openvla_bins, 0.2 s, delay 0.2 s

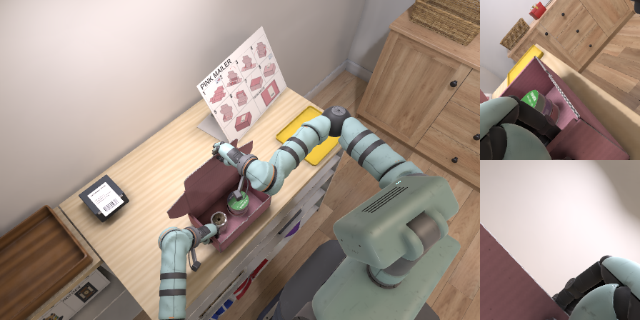R -68 -16 1001, -44 4 90, -55 -80 -24, 0, tips 13 31 104, 17 42 104, 7 42 105. L -90 260 1104, 8 49 87, -71 64 -29, 4, tips 13 -32 104, 19 -48 105, 4 -48 105. Base. Camera 1131, -2 -54 -84

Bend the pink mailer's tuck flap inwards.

140 142 130 145 114 137 0 129 128 128 128 128 128 127 127 127 128 128 128 128 128 128 0 128 128 128 128 128 128 128 128 128 128 128 128
